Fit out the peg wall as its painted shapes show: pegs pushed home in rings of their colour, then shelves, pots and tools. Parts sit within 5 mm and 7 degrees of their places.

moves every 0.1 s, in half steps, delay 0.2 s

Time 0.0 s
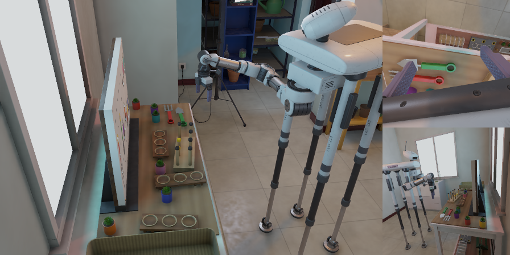C533 R514735683499600500549500413110e599704691

hold
B503502496
B509508486
B518516473
B527523461
B535529450
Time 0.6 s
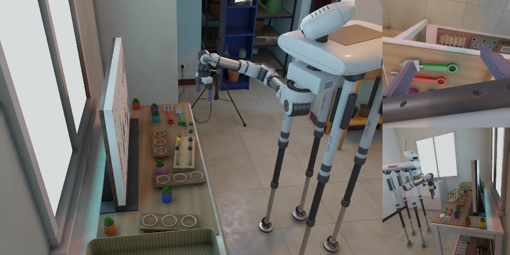C533 R514735685499600500545500411110e600704690

B540533442
B544535438
B544535437
B543534439
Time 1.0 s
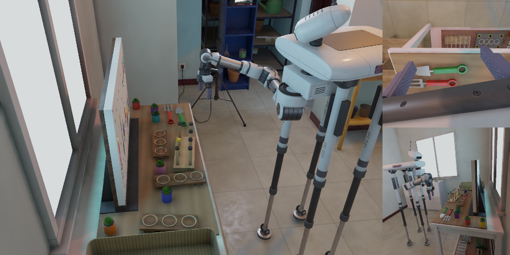C533 R516734691499600500530500404110e602704681

B539531444
B533527453
B525521463
B516514475
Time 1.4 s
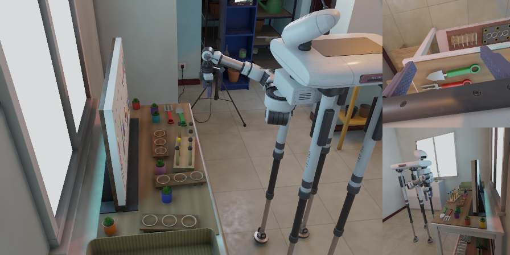C533 R519735697500600500513500401110e602704673

B507506488
hold
hold
hold
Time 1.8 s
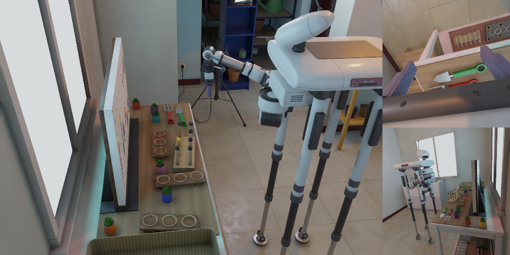C533 R521735699499600500508500400110e602704671

hold
E501500
E514503
E541510
E571517
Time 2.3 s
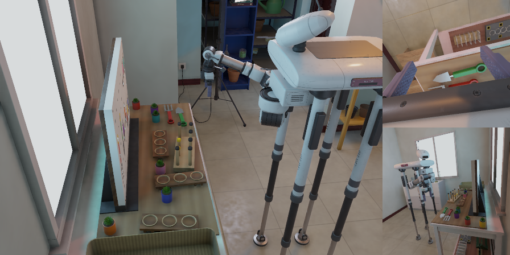C533 R521735699499600500508500400110e602704671

E589521
E586520
E560514
hold
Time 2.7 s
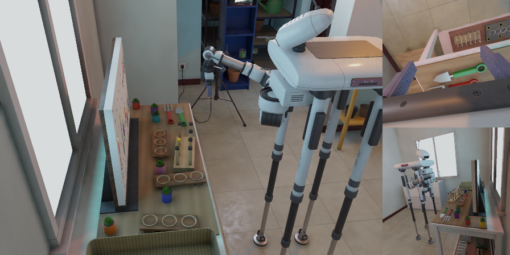C533 R521735699499600500508500400110e602704671

hold
hold
hold
hold
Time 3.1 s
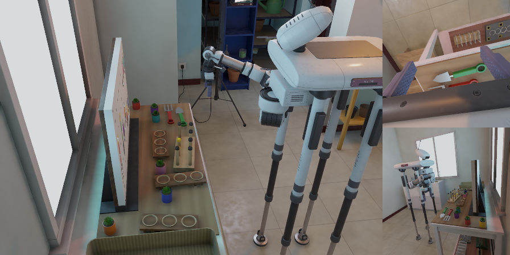C533 R521735699499600500508500400110e602704671

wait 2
B502503500
B506511500
B511521500
B515529501
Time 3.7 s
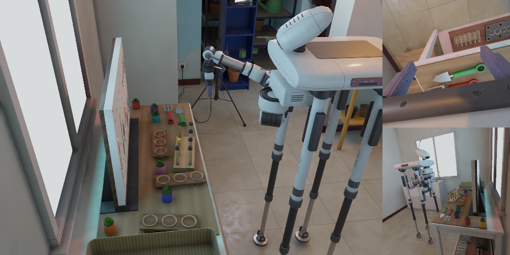C533 R520735697499600500508500400110e601704669

B517533501
B518535501
B518533500
B516529500
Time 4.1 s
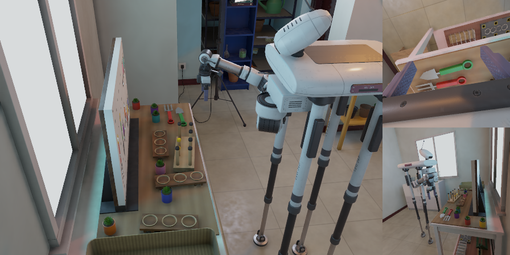C533 R513735680499600500509500400110e595704654

B512522500
B507514500
hold
hold
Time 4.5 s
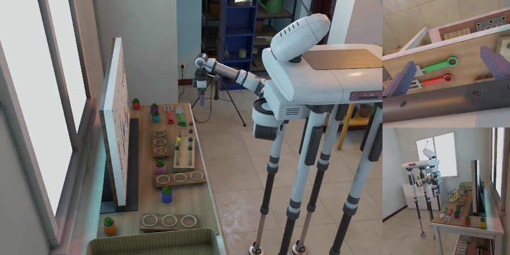C533 R509735671500600500509500400110e591704644

hold
hold
hold
hold
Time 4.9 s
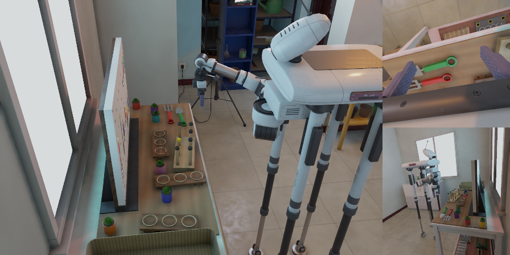C533 R509735672499600500509500400110e591704644

hold
R500498498500496500500
R497492492498490502500
R494482481497482504500
R492474465497474504500
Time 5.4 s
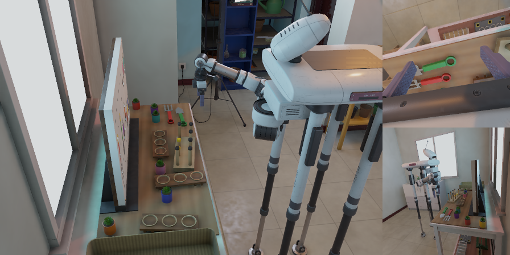C533 R509734671499600499512500401110e591703644

R486468447497468504500
R482466432495464507460
R479470422493464507460e530384484
R480478418493464507460e535344476
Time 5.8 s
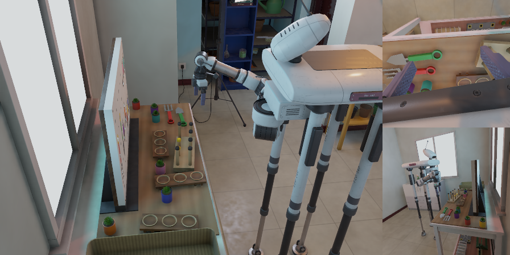C533 R506727660495600496535498406110e590702644

R484484415493464507500e516408482
R478494414493462509460
R476504416493462507460
R478510414493464507471
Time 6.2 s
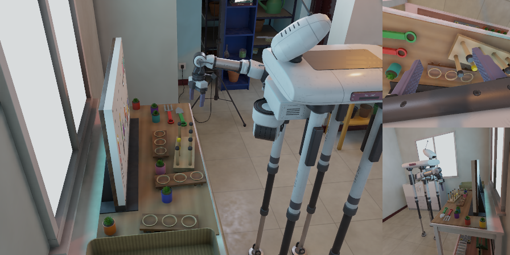C533 R501724642492599490559497420071e594683641

R480518414493464507500
R480526416495462507500
R481534422495462507500
R481540428493464507500
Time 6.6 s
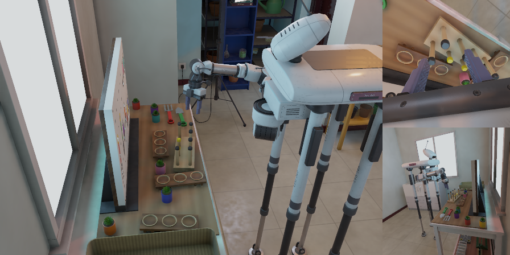C533 R497728623491598483580497440046e590687643

R485538441493468507500
R489534455495470507500
R495522472497478504500e486528504
R499512488498488502500e494522503
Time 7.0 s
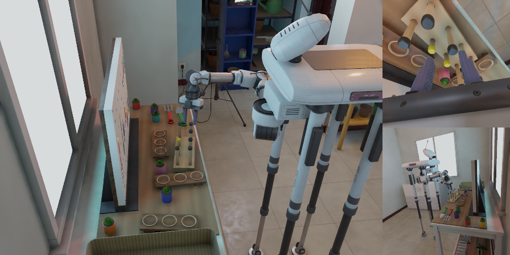C533 R493736610491597477592499462042e585694644

Re496512500
R500500500
R500500500500500500500
hold
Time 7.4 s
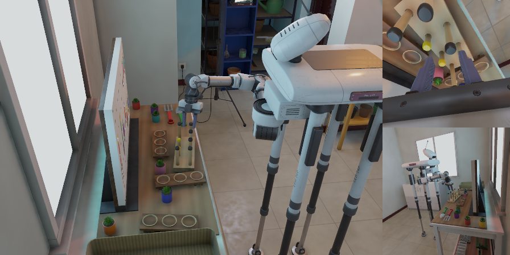C533 R493737608491597476594500467042e584697644

hold
R504506498
R507516495
R509530495
R509538493
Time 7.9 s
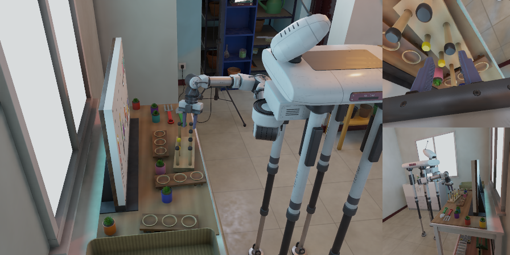C533 R494739608491597476594500467042e585698644

R505534493
R502524496500500500460
R500512500500500500460
R500506500500500500460
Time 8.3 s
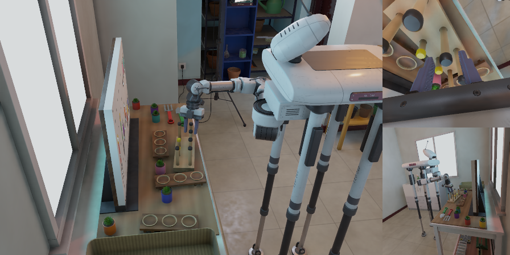C533 R495746606491597476594500467042e586701644

R500502500500500500463
hold
hold
hold
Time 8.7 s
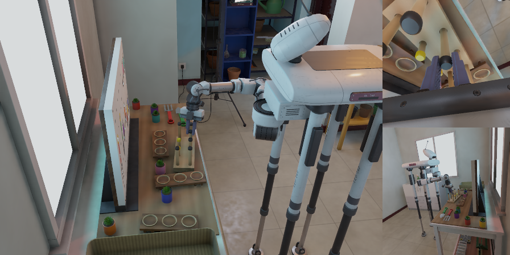C533 R495747607491597476594500467019e586701644

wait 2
R500488500
R500474500500498500500
R498462500504494503500
R494452503511490509500
R487442506516484512500
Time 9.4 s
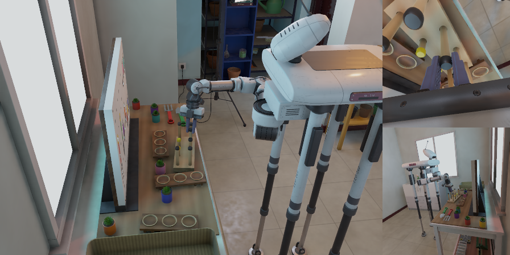C533 R495742607491597477595501469019e586699644

R479438509520478516500
R473436509522476517500
R471432512522476517500
R471432514522476517500
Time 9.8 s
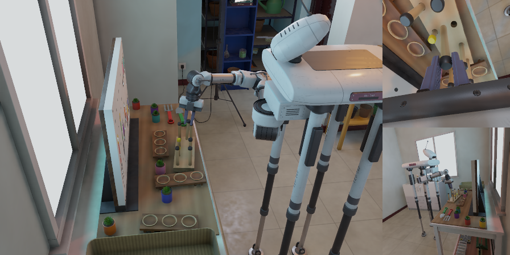C533 R491728608483598489598516485019e584690644

R469436514522476519500
R468440516522476519500
R470442516522476517500
R470446518522476517500
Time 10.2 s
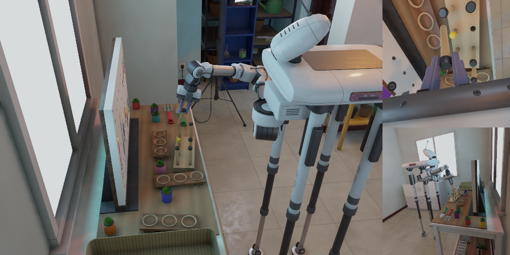C533 R484714611470595501595530506019e582684643

R470452518522476517500
R470458520522476519500
R470462520522476519500
R470464522522476517500
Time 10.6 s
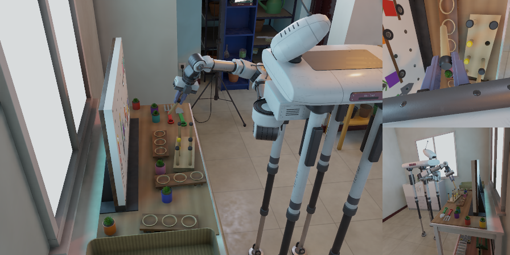C533 R477702616455589511586540532019e581681642

R470468522522476517500
R470474522522476519500
R472478521522476519500
R473480523522476517500
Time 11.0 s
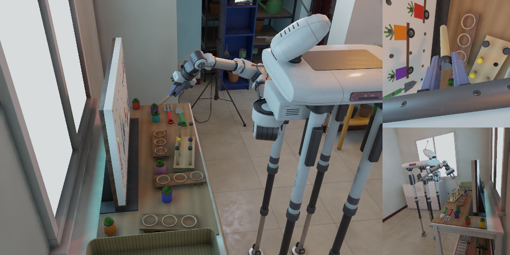C533 R470696620441579516572543554019e582683643

R471484524522476517500
R471488524522476519500
R471490524522476519500
R471492524522476517500
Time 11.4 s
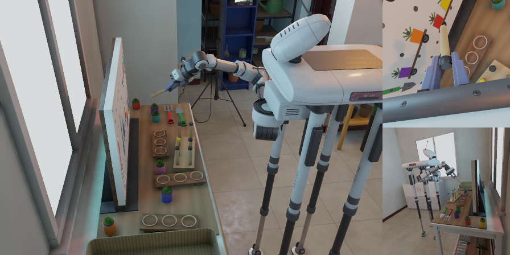C533 R465693625430569517557541571019e583689644

R469494524522476517500
R469496524522476519500
R471498524522476519500
R471500524522476517500
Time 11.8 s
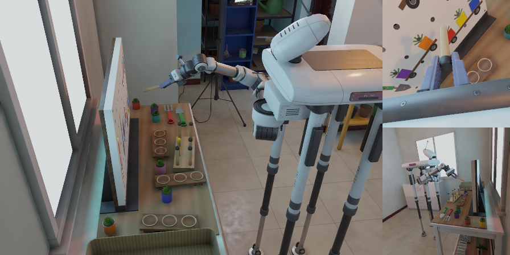C533 R458691630418556513538534586019e584697644

R469500524522476517500
R468502522522474517500
R468502520522474519500
R468500518522476519500
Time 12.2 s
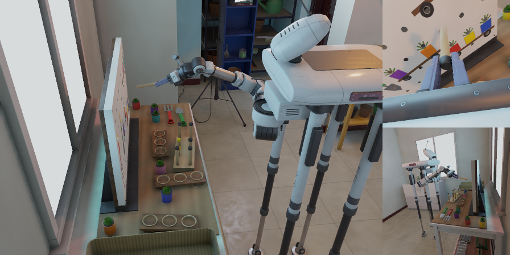C533 R452691635410543506517522596019e584707645

R470498518522476517500
R475498513520478516500
R483498508516482514500
R490498503511488511500
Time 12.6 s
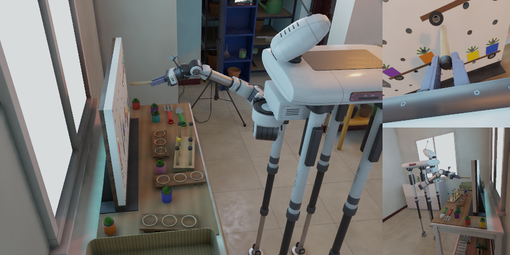C533 R445691639405531495497507600019e581715644

R494500499509492507500
R498500498504496503500
hold
hold
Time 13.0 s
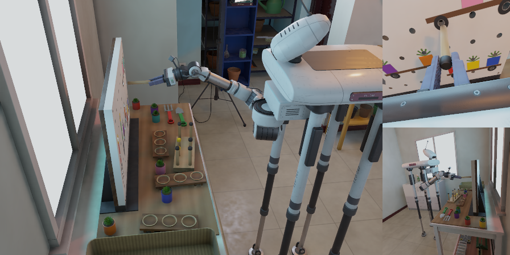C533 R444691639404526490490500600019e580718644

R496498500
R490498497
R485498496500498500500
R483498496
R486496498
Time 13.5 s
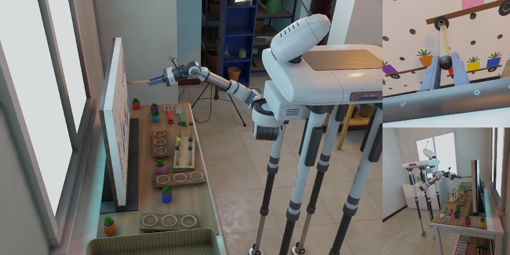C533 R442691639404526490490500599019e578718644

R490498497
R492500497
R492502499
R492502499
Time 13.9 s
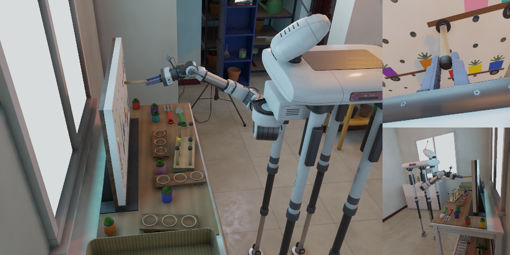C533 R439690638404526490489500599019e575717644

R490500499
R488500497
R483500496
R471502495
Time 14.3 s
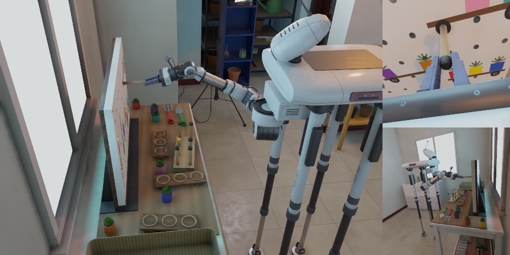C533 R437691638404526490489500599019e574717644

R459502493
R457504491
R463504492
R473504495
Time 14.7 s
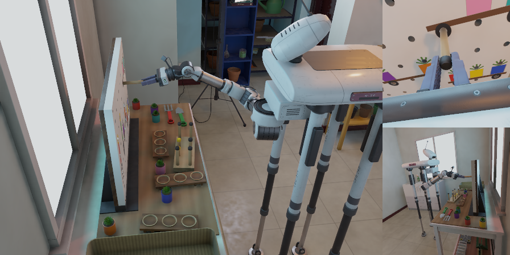C533 R433690638404526490489500599019e569715644

hold
hold
R494502499500500500523
R498502500
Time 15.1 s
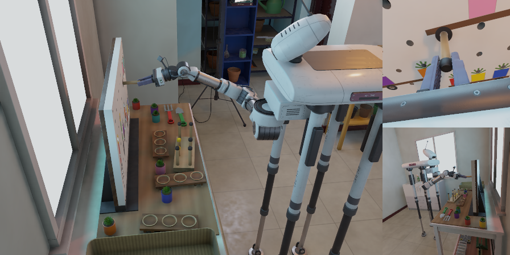C533 R430690638404526490490500599019e567715644

R500502500
hold
hold
hold
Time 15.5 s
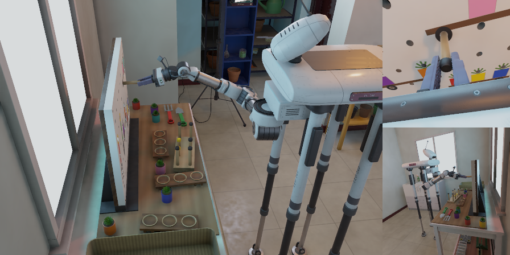C533 R430691637404526490489500599030e567715644

hold
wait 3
R500500502
hold
hold
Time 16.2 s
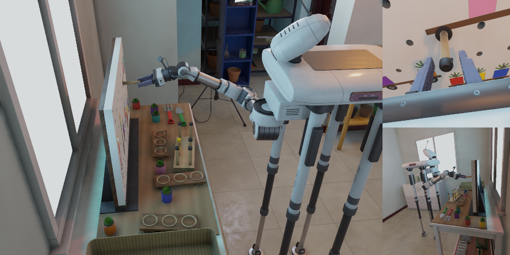C533 R430691638404526490489500599043e567715644

hold
R512498503
R527498503
R539498503501500492500
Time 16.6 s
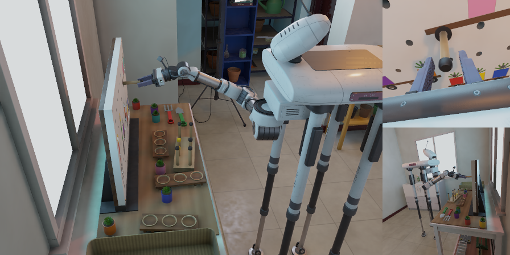C533 R431691638404526490489500599043e568715644

R546502500502498484500
R548510496503498473500
R545518493504500465500
R543526491505500461500
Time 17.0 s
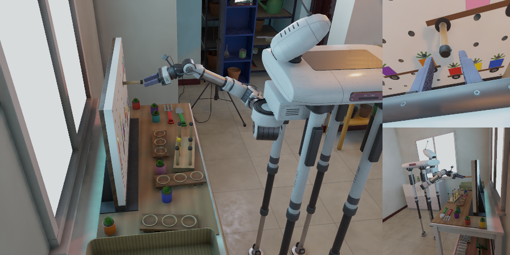C533 R441691638408537490489500599043e575711645

R545530489505500461500
R547534486503500461500
R547538486503500461500
R547542486505500461500
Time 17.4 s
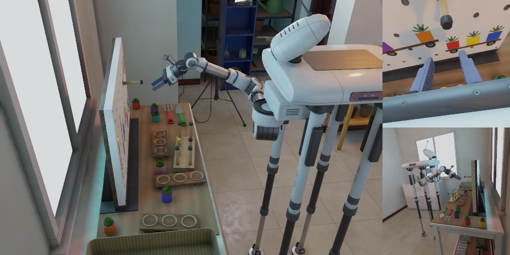C533 R450698635422562491489500599043e578699645

R546546484505500461500
R546548484503500461500
R547550486503500461500
R547552486503500461500
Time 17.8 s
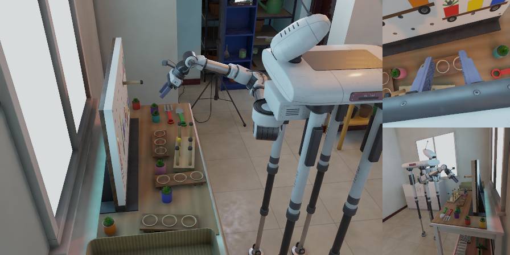C533 R462709632446584494489500599043e578691644

R544554485503500461500
R544558485505500461500
R544558485505500461500
R543558487503500461500
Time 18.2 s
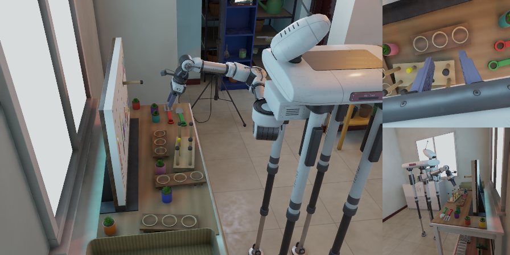C533 R470720629468595497489500599043e576685643

R541554489504500463500
R533546492504500465500
R525534493504500469500
R514522496503500477500
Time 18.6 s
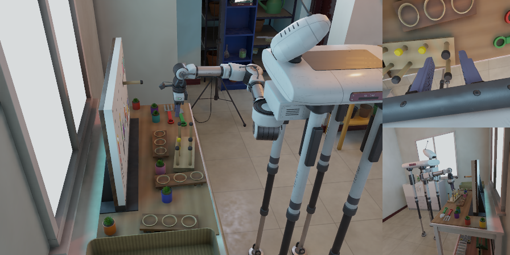C533 R479731626496600499489500599043e570682642

R508512499501500488500
hold
R500500500500500498500
hold
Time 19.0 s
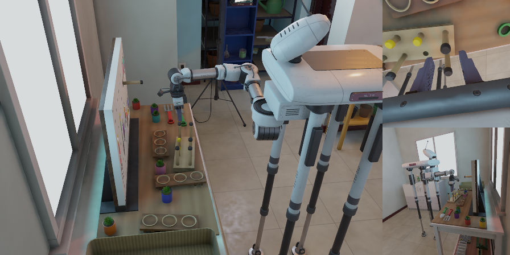C533 R481734626507600500489500599043e566681642

hold
R500510500
R500522500
R500540500
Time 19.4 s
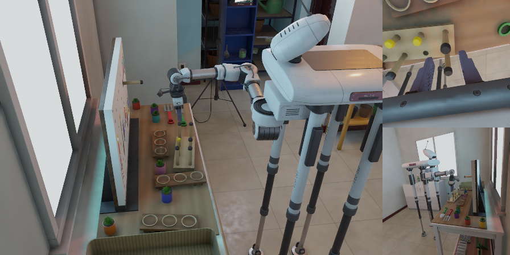C533 R481735626507600500489500599043e565681642

R500552500
R500544500
R500530500500500502460
R502516500500500502460
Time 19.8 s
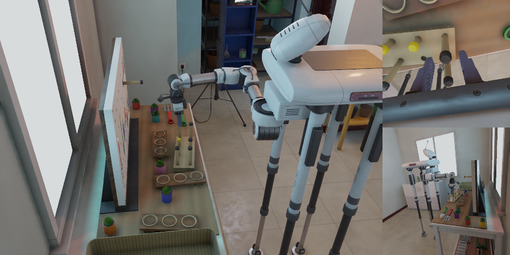C533 R481744626507600500489500599043e565686643

R502508500500500500460
R500502500500500500461
hold
hold
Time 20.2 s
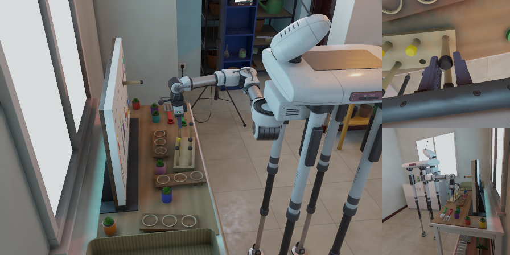C533 R481747626507600500489500599020e566687643

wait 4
R500488500
R500476500
R498464502501500506500
R495458507500500514500
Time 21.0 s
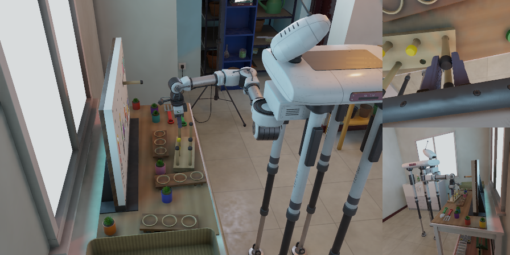C533 R481745626506600500489500599019e566685643

R488454516497500523500
R481454526496500531500
R476452537496500537500
R475448543496500537500
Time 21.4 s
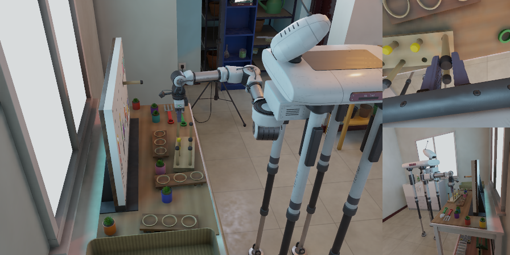C533 R479736628494600499489500599019e573685643

R473448546496500537500
R472448548496500537500
R470450550494500537500
R468450550494500537500
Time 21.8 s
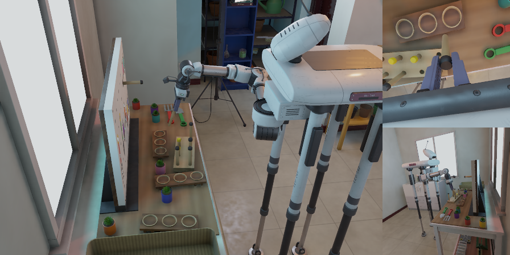C533 R474725638467594497489500599019e582689644

R466452550496500537500
R464454553496500537500
R464458553496500537500
R462460551496500537500
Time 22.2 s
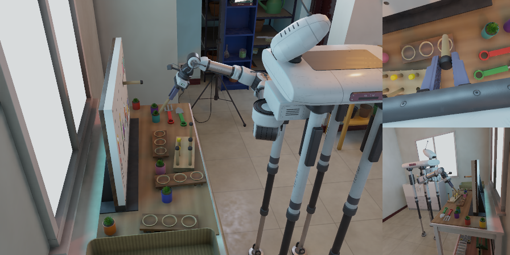C533 R467714649442581494489500599019e585697644

R458460549496500537500
R456460550496500537500
R456462550496502537500
R455464548496502537500
